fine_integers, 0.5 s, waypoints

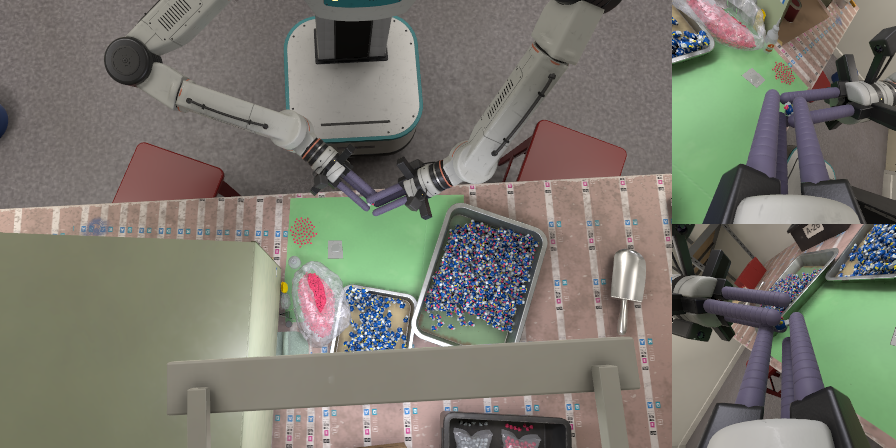R 612 -11 887, 67 72 -19, 74 -66 11, 24. L 627 -2 901, 22 -82 -53, -59 -55 60, 21. Camera 903 -105 2159, -18 1 -98, 5 100 0
61241,-1106,88670,-18999,-9640,-16542,2395,62698,-157,90133,21227,-5690,6045,2051

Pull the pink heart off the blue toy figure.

61259,-1059,88639,-18973,-9675,-16549,1541,63155,-72,90259,21243,-5905,5921,3552
